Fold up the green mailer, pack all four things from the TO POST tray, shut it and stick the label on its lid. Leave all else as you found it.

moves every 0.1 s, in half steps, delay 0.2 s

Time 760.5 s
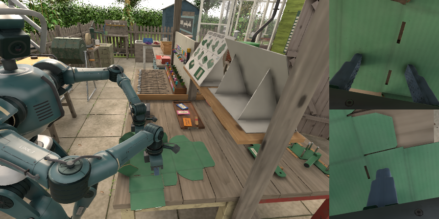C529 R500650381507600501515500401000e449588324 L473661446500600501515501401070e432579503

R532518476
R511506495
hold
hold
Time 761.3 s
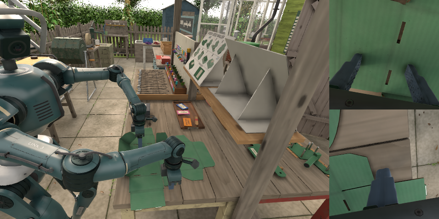C529 R514657371501600500515500401000e451590333 L473661446501600501515501401070e432579503

R501500519
R501492512
R501480512503500501500
R500468514
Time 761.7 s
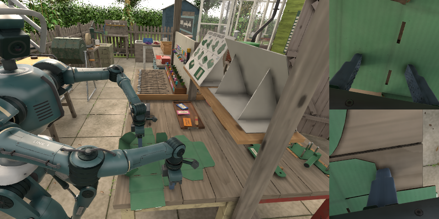C529 R514661374500600499516499401000e451592338 L473661446501600501515501401070e432579503

R500460524
R498458536
R496460554
R491470569
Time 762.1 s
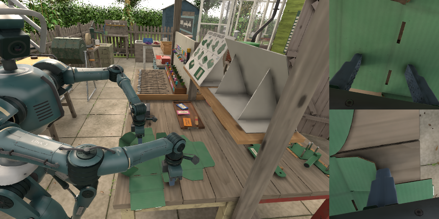C529 R514655375500600499516499401000e452589337 L473661446500600501515501401070e432579503

R489486583509498503500
R488504586515500504500
R492518573519500504500
R492536566521500503500
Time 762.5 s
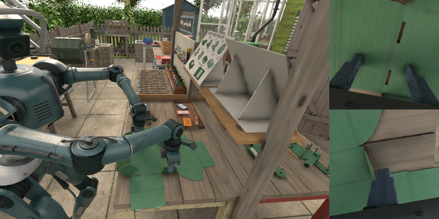C529 R512648390499600503517503401000e453586344 L473661446501600501515501401070e432579503

R495560552516500501500
R498566536506500501540
R504508519490500500500
R509432506481500496500
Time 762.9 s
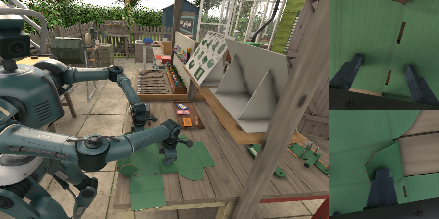C529 R510654401498599514516514402000e453591348 L473661446501600501515501401070e432579503

R519396482481500496500
R524408464484500499500
R518446470490500500500
hold
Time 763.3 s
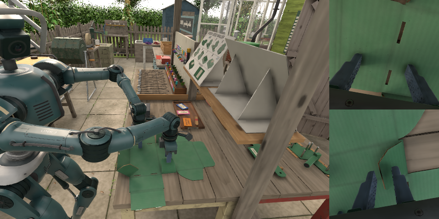C529 R511646402500600504517504401030e453585353 L473661446501600501515501401070e432579502

hold
hold
hold
R506504501
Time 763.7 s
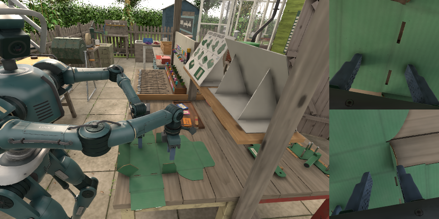C529 R513638399500600500517500401040e454581353 L473661446500600501515501401070e432579503

R507506503
hold
hold
R504504499
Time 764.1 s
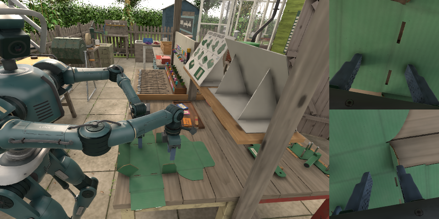C529 R513639399500600500517500401040e454581354 L473661446500600501515501401070e432579503

hold
hold
R515514487
R531530467500500500494
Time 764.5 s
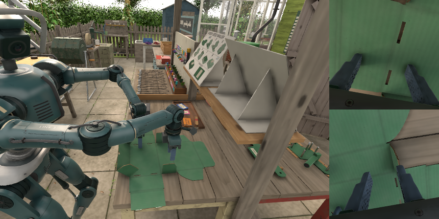C529 R514639399500600500517500401040e454581354 L473661446500600501515501401070e432579503

R528548466
R515558483500500500476
R506552498
R503536505500500500475
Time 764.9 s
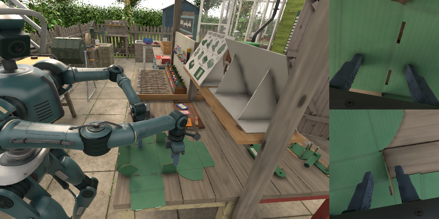C529 R517644394500600500516500401034e454583356 L473661446500600501515501401070e432579503

R502520511
R502510511
R501506504
R498502504499500498500
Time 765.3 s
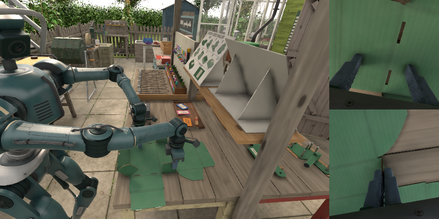C529 R518651394500600501517500401003e453587359 L473661446501600501515501401070e432579503

R489494502501500494500
R479486502503500493500
R466478499504498492500
R452476501505498489500
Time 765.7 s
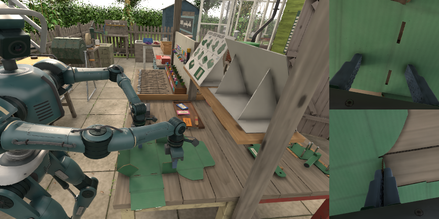C529 R517651394504600499516499401002e453587354 L473661446500600501515501401070e432579503

R440482500505496489500
R431488501506496491500
R426500502505494494500
R423512502504494502500
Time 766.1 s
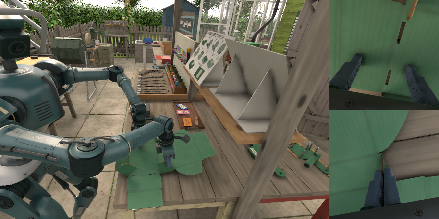C529 R510646392516599501514498401003e453585336 L473661446500600500512500401070e432579503

R423528502
R429544503500494514500
R449560503500494517500
R470572506497494521500
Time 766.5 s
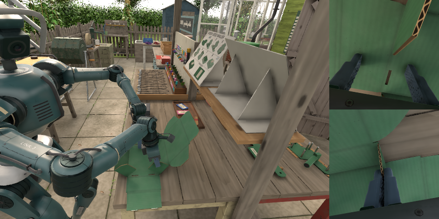C529 R498645390523597503514499401003e449585324 L473661446500600501512501401070e432579502

R488582508500494517500
R500588507 L498530501498496501486
R503570508 L491514497499496491500
R499550506499496506500 L480494489500494476476
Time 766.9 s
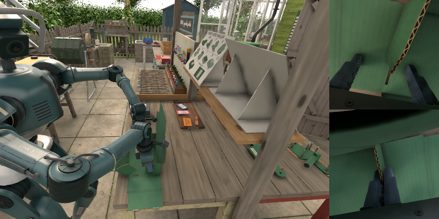C529 R491654390515599502514500401003e448588324 L473661446501600501513501401070e432579502

R498540504 L478484486503494466500
L487480495504496461500
L490488500504500461500
L487498499504500463500
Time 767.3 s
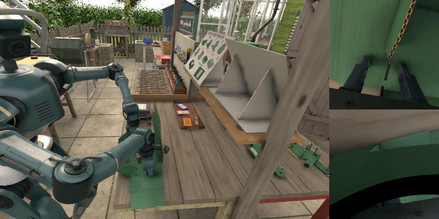C529 R492659391514599503516500401003e449591325 L470659445516599503516501401045e431577505

L486502497504500463500
L486508497506500462500
L494510499506500462500
L506508498506500462500
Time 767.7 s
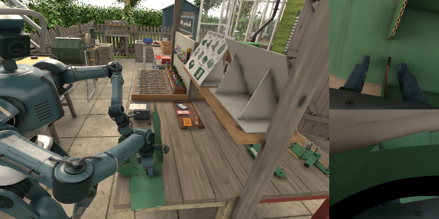C529 R492659391514599503516500401002e449591325 L467657445543590507516500401045e429577507

L526506502504500473500
L545504506501500487495
L558506511501500502500
L567512512500498510490
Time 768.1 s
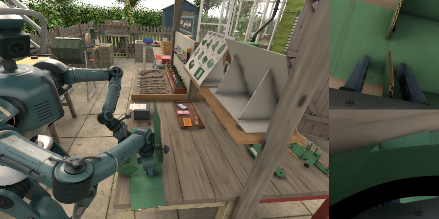C529 R492659391514599503516500401002e449591325 L467658444564576510516500401045e430582505

L567522512499498516500
L559526508500500517483
L543524502501500512500
L522518497501500504478
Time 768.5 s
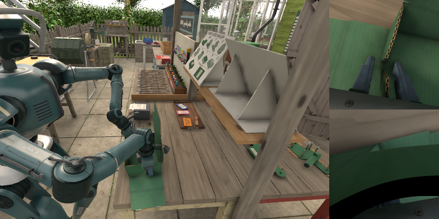C529 R492659391514599503516500401002e449591325 L478657446559580509516499401030e430579506

L512518499
L508520497
hold
L508520497499500498500
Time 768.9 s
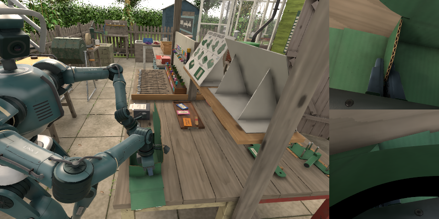C529 R492659391514599503516500401002e449591325 L482659447554583509516500401004e431578504

hold
hold
hold
R496502501498498504532 L506520501
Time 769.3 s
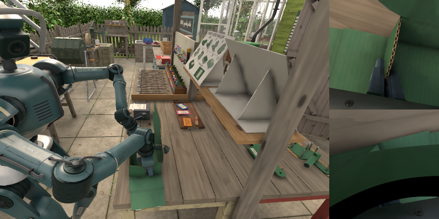C529 R492659391514599503516500401002e449591325 L482659446554583510517501401003e432578504

R494472502 L504520502
R499430503499498506500
R496406498500498507484
R488410482498498508500
